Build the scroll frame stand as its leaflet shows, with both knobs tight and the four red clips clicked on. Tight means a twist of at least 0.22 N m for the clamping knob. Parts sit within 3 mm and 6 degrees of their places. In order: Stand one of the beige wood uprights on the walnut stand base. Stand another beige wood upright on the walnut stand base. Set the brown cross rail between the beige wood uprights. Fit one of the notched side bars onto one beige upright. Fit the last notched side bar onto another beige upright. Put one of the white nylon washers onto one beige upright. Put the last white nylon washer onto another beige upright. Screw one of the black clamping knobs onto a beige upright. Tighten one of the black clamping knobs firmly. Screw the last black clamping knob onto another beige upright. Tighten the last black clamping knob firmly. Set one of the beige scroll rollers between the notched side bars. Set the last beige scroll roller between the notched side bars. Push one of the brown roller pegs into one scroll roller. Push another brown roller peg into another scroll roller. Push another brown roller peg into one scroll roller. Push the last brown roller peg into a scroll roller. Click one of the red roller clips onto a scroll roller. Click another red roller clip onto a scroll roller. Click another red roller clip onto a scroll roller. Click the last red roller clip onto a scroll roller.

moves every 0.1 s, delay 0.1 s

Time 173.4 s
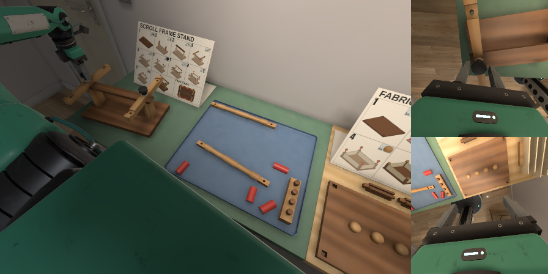C553 R625567262499600500580501440110e649533174 L374616417500600500585500447035e374536328 E537553

hold
hold
hold
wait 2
L500498498500514500500
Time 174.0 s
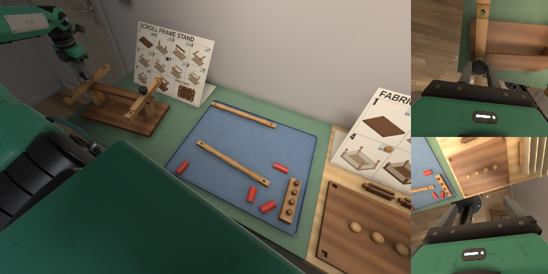C553 R625567262499600500580501440110e649533174 L374616417500600499590499456034e374536328 E537553

L500498498500529500500
L500498498500541500500
L500498498501550500500e497506498
L500498498501554500500
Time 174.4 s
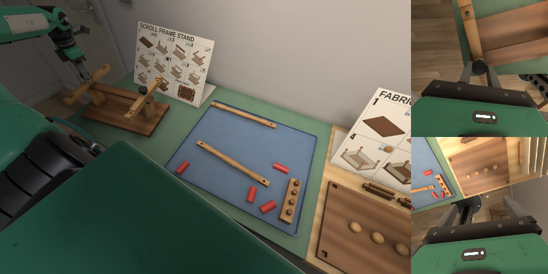C553 R625567262499600500580501440110e649533174 L374616417500600500567500426034e374536327 E537553

L501498499500554500500
L501498499500554500500
L501498499501555500500
L501498498501555500500
